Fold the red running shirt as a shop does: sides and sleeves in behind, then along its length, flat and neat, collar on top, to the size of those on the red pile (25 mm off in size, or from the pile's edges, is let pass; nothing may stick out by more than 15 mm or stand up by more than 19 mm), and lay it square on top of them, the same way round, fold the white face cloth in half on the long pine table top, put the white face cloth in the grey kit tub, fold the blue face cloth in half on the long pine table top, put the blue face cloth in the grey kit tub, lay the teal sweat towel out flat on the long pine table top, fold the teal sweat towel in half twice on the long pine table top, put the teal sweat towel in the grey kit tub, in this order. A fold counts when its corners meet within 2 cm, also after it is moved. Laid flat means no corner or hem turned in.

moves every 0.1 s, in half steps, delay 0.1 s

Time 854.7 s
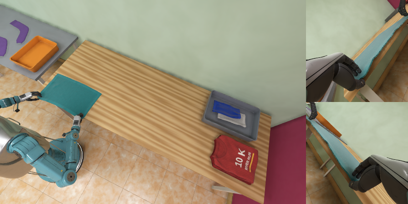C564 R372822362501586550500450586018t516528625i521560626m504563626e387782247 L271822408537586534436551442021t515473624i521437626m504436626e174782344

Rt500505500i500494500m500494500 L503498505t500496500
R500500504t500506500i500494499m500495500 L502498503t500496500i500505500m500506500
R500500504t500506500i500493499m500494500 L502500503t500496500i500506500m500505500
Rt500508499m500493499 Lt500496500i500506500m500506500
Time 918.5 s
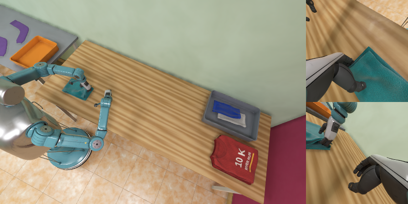C564 R432794400499598518494482598031t515524624i521570626m504570625e426770300 L368813430448583522423444532037t515480625i521427625m504427625e305758437

L515500493499500498500
L516500492498500497500
L518500491
L520500490498500497500
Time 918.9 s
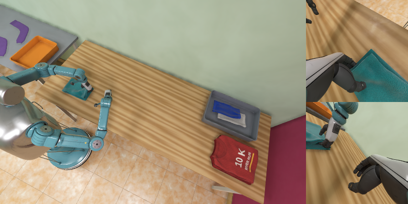C564 R432794400499598518494482598031t515524624i521570626m504570625e426770300 L371813429450584521422446532037t515480625i521427625m504427625e307758436

L523500491500500496500
L521500492499500494500
L523500491499500494500
L523500491497500495500
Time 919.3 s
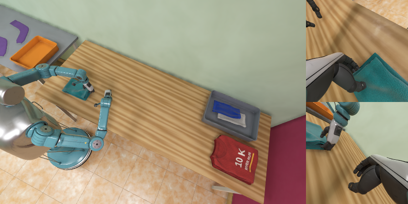C564 R432794400499598518494482598031t515524624i521570626m504570625e426770300 L376813427453586520421449533037t515480625i521427625m504427625e310758434

L523498491497500495500
L520498490498500492500
L516494492495500489500
L515488493494500487500
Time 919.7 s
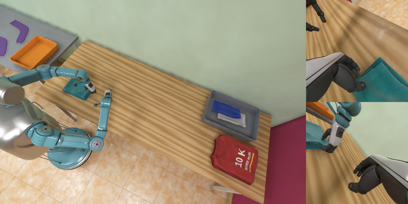C564 R432794400499598518494482598031t515524624i521570626m504570625e426770300 L380813425456588518419452534037t515480625i521427625m504427625e312758432

L513480494493500485500
L513474494495500484500
L511468495495500484500
L509464499492500484500
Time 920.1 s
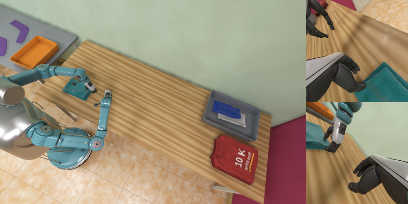C564 R432794400499598518494482598031t515524624i521570626m504570625e426770300 L384808423467593514414464536037t515480625i521427625m504427625e310758433

L507462500492500484500e479492520
L502466503492500484500e477492521
L499466505492500484500
L494466509491500482500
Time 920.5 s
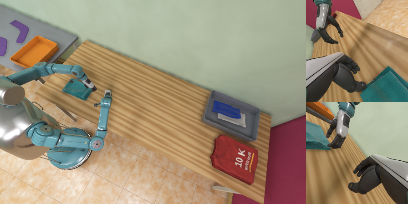C564 R432794400499598518494482598031t515524624i521570626m504570625e426771300 L386802423477597510411475537037t515480625i521427625m504427625e306757437

L489468513491500482500
L485468518491500482500
L481468519492500484500
L481468519495500484500
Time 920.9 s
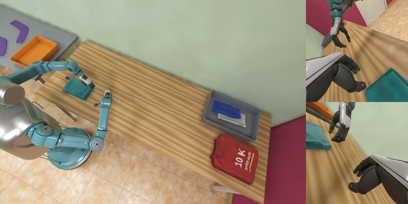C564 R432794400499598518494482598031t515524624i521570626m504570625e426770300 L384795426490599504408489538037t515480625i521427625m504427625e298758441

L481470519493500485500
L481474519494500487500
L481478519495500489500
L484480517497500490500
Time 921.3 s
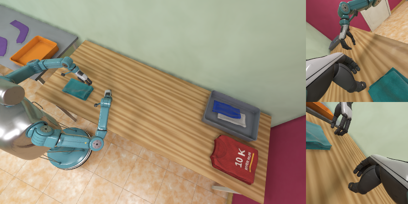C564 R432794400499598518494482598031t515524624i521570626m504570625e426770300 L380788430502600500408502538037t515480625i521427625m504427625e290759444

L487484513496500493500
L490488511497500495500
L492492507498500497500
L496494505
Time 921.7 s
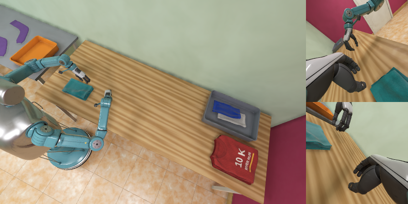C564 R432794400499598518494482598031t515524624i521570626m504570625e426770300 L378785432507600497408508538037t515480625i521427625m504427625e285759446

L497498502499500498500
L498500501
hold
hold
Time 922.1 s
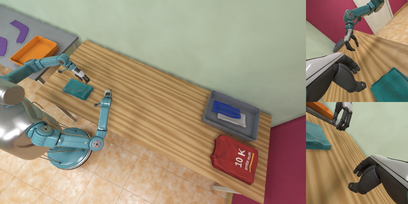C564 R432794400499598518494482598031t515524624i521570626m504570625e426770300 L377784433508600497408509538037t515480625i521427625m504427625e284760446

L501506502501500502500
L498514504
L495526508502500503500
L495538510501500506500
L494552513502500508500
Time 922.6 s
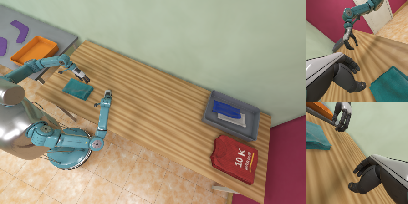C564 R432794400499598518494482598031t515524624i521570626m504570625e426770300 L377787434507600497408507538037t515480625i521427625m504427625e284761446

L492560514503500510500
L489562513505500511500
L491558512506500510500
L495552510506500510500
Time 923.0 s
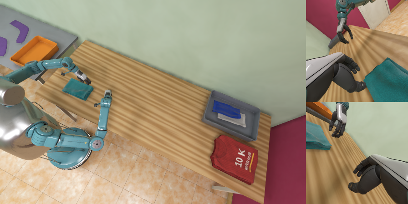C564 R432794400499598518494482598031t515524624i521570626m504570625e426770300 L375797436501600499408501538037t515480625i521427625m504427625e284764444

L498544508505500511500
L499538505503500510500
L499536503502500508500
L500530500503500505500
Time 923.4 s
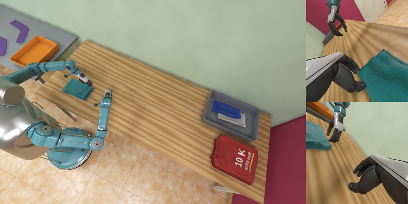C564 R432794400499598518494482598031t515524624i521570626m504570625e426770300 L374809438493600503408492538037t515480625i521427625m504427625e285766443

L500528500
L500524500
L500520500
L502514499
